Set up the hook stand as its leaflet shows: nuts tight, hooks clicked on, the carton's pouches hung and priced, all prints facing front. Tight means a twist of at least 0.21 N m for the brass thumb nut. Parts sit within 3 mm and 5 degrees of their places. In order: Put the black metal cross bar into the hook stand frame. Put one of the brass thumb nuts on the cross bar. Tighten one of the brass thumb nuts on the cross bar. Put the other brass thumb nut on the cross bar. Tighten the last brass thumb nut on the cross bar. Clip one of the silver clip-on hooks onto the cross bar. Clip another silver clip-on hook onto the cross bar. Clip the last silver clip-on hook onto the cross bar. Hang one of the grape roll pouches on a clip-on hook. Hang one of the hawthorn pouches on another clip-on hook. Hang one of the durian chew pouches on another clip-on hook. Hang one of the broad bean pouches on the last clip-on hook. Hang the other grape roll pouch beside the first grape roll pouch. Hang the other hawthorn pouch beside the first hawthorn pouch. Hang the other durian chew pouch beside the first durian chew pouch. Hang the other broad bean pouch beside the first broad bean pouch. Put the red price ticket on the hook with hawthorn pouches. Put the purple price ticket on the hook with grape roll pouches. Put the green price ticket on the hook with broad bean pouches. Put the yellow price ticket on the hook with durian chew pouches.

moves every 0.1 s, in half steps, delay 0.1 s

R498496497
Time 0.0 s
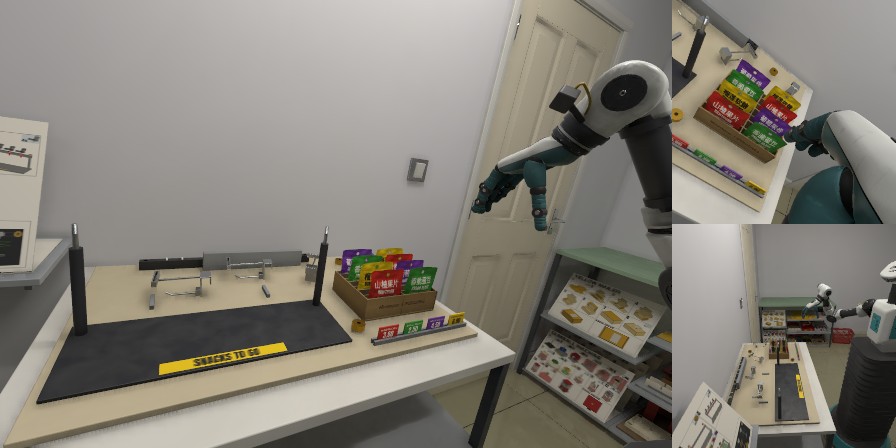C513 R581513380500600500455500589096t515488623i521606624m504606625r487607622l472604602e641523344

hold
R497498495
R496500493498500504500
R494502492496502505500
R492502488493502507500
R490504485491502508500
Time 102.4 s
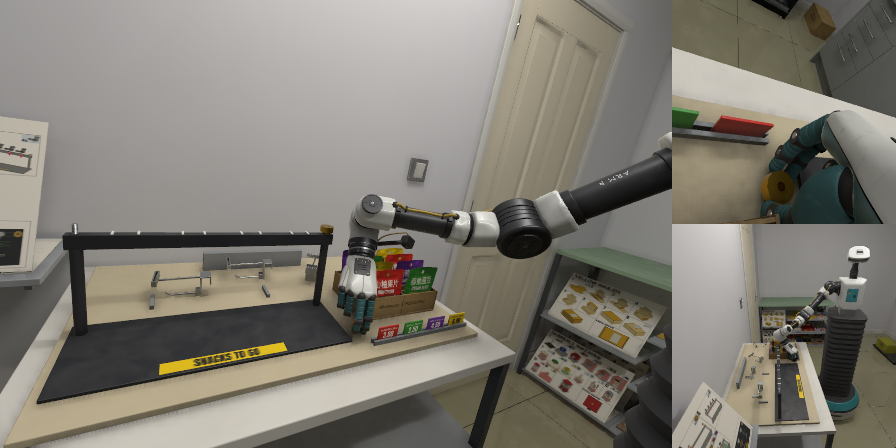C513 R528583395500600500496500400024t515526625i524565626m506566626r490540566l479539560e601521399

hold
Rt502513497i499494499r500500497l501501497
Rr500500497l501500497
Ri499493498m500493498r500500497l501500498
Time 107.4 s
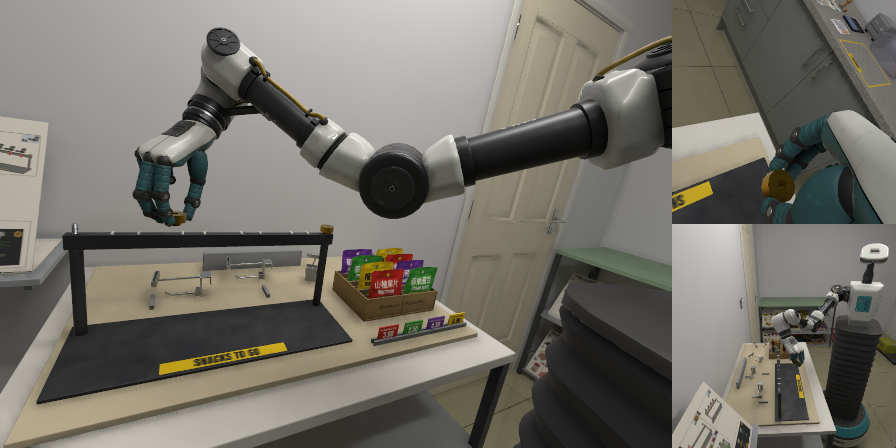C513 R446527360501600500459500409022t516529624i524565625m506565625r490543556l478542551e525503362

Rt500512497m500494498 B546509482
B543509483
B541508483
B538508485
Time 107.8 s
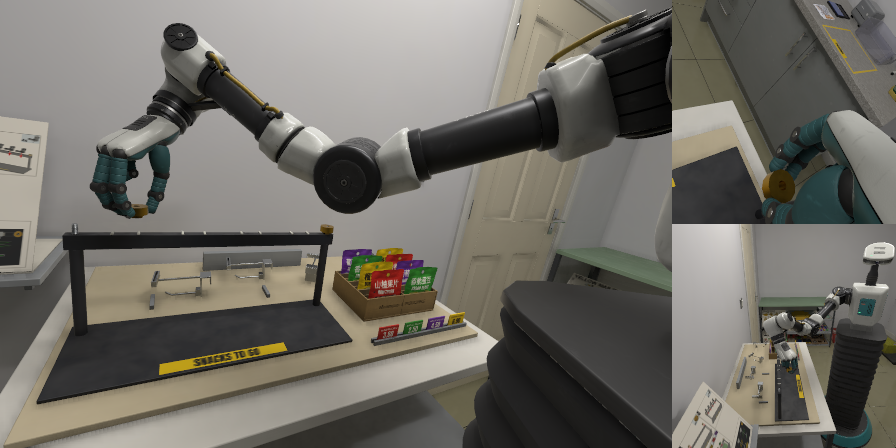C513 R431527363501600500455500411022t515528624i524565625m506566625r490543556l478542551e509503361

Rt501515496i499494498m500492497 B535507486
Rt502517495i499493498 B532507487
Rt502518495i499492498m500491497 B528506489
B524505491
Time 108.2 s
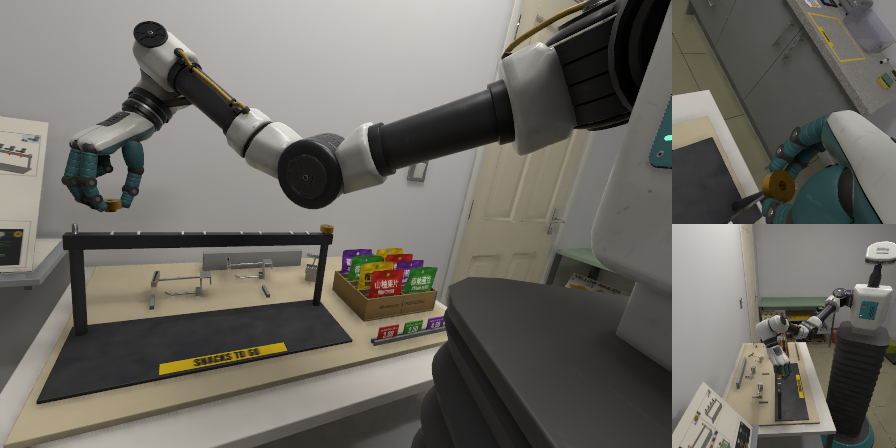C513 R419527366501600500451500413022t515528624i524565625m506566625r490543556l478542551e498503360

Rt501512497i499494499m499493498 B520504492
B516503493
B512503495
Rt502514496i498493498m500492497 B507502498
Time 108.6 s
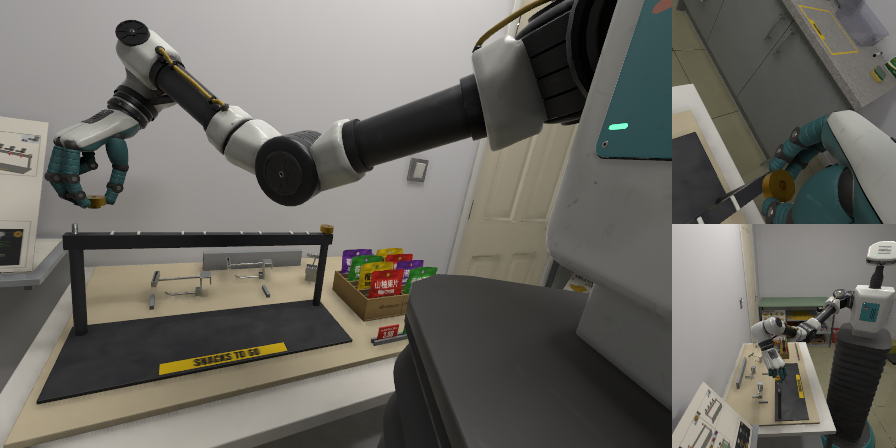C513 R412527368501600500449500414022t515529624i524565626m506566625r490543556l478542551e491503361

Rt502517495i498492497m500491496
Rt502518494i499491497m500490496
hold
Ri499492498
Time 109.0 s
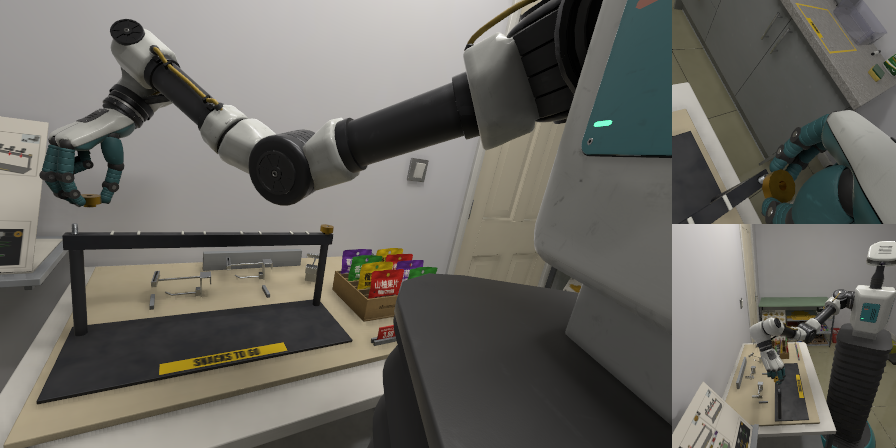C513 R411527368501600500449500414021t515529624i524564625m506565625r490543556l478542551e489503360

hold
hold
hold
hold
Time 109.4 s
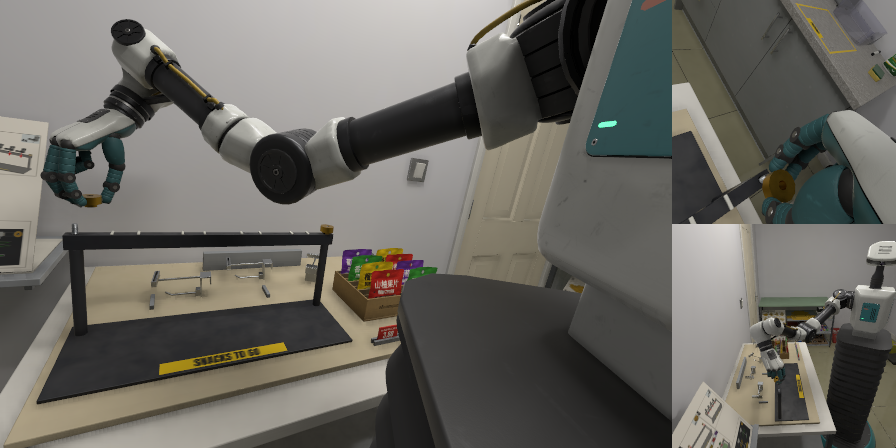C513 R411527368501600500449500414021t515529624i524565625m506566625r490543556l478542551e489503360

hold
R493492486500502500500
R483492471501504502500
R482498469501504502500
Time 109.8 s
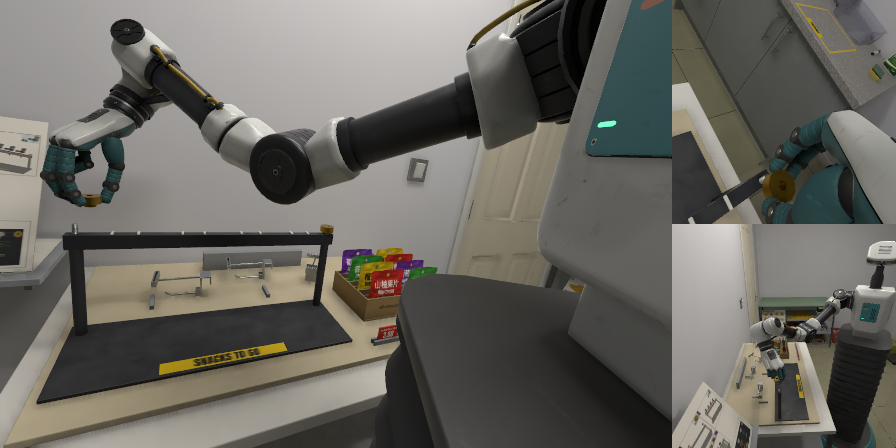C513 R410527367501600500448500414021t515529624i524565625m506566625r490543556l478542551e489503360

R488508479
R496506491500502500500
hold
hold
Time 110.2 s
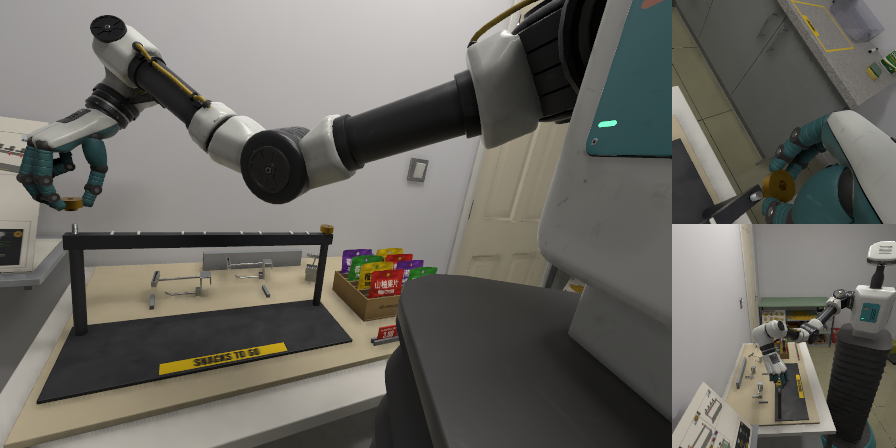C513 R407528363500600500447500415021t515529624i524565625m506566625r490543556l478542551e487503356

R503496498t501512497i499494498m500493497
R506500498501500502500
R509502499
R512504499i499495499m500494498
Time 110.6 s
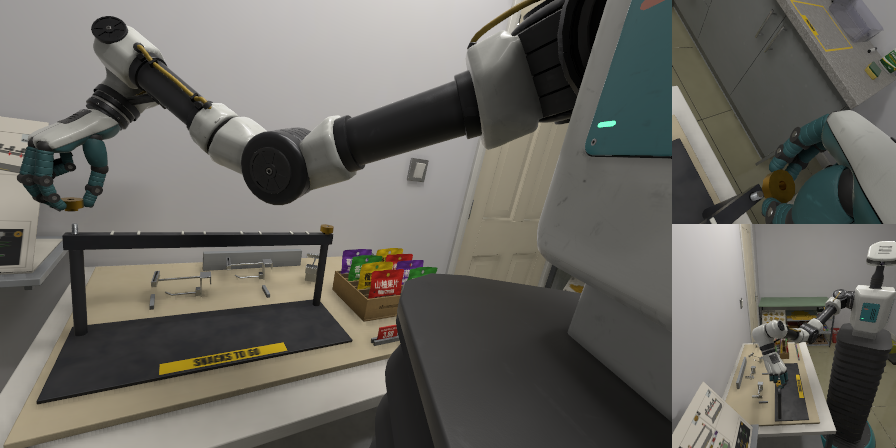C513 R407529363500600500446500416022t515528624i524564625m506565625r490543556l478542551e488503356

R509504499
R504508499
R502506499
R503508498
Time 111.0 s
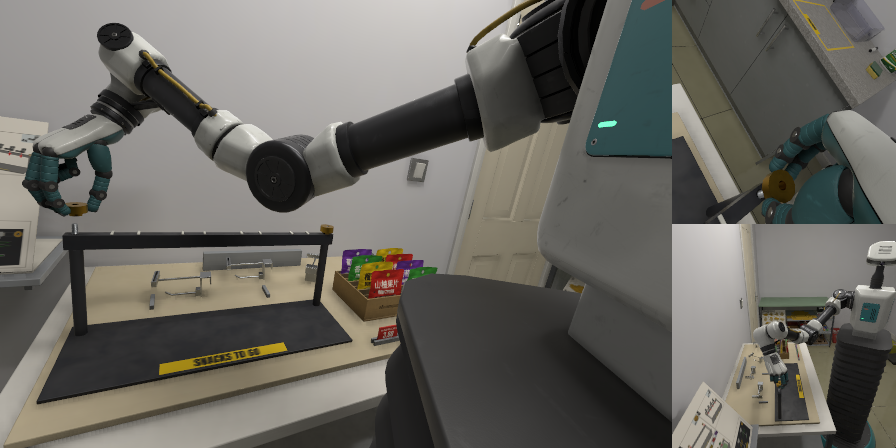C513 R409531363500600500446500416022t515528624i524565625m506566625r490543556l478542551e489505357

R503508498
R503508498t501515496i499493498m500492497
R503508498t501517496i499492498
R502508496t502518494m500491496
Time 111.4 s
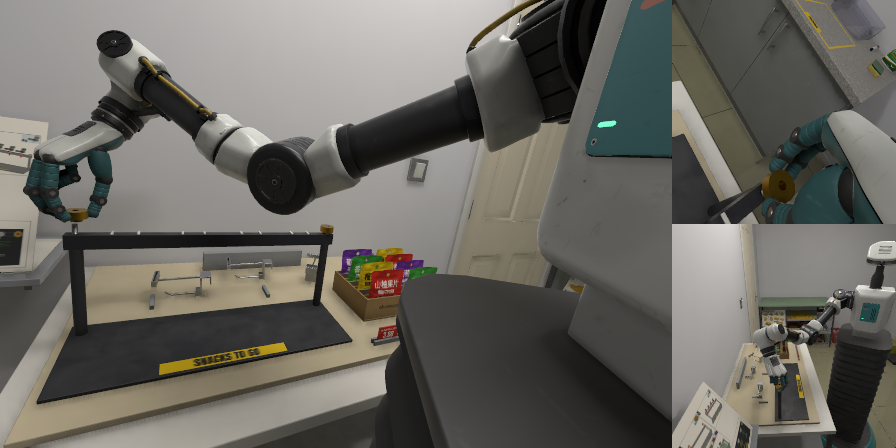C513 R408533364500600500446500416022t515528624i524565625m506566625r490543556l478542551e489506357

R502508496
R502508496
R502496499m499491497
R502494499
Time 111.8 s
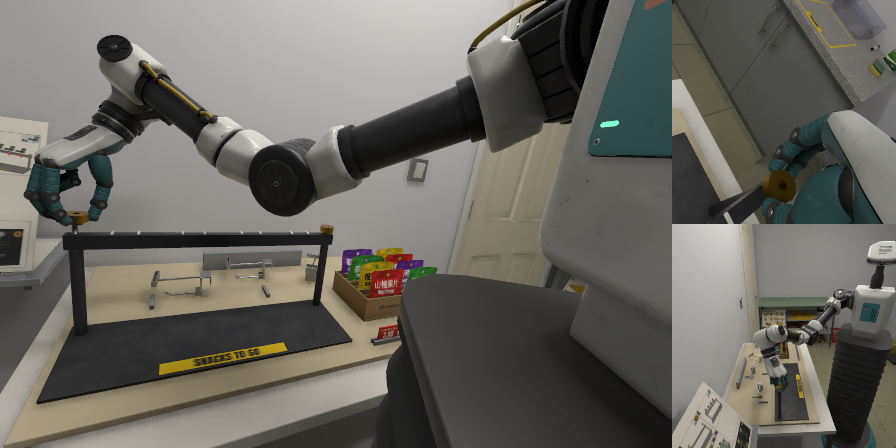C513 R409534363499600500446500416021t515528624i524564625m507565624r490543556l478542551e490507357

hold
hold
hold
hold
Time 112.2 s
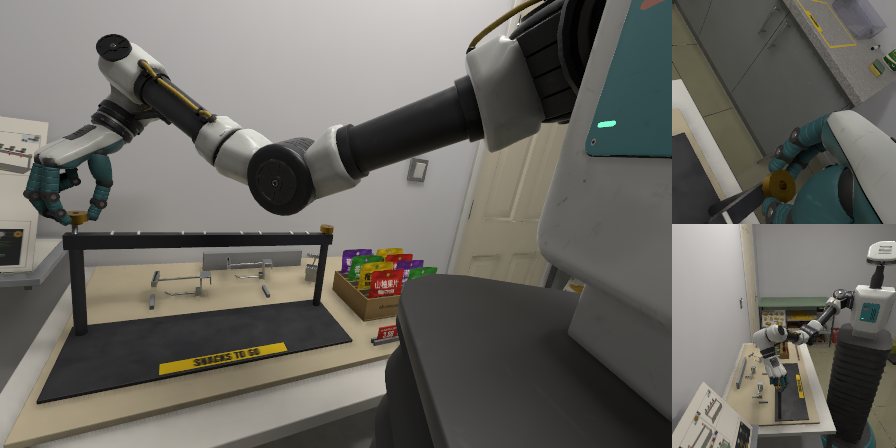C513 R408534364500600500446500416021t515529624i524564625m506565625r490543556l478542551e490506357

R502498496
R502500496
R502504496
R502506496i498492497
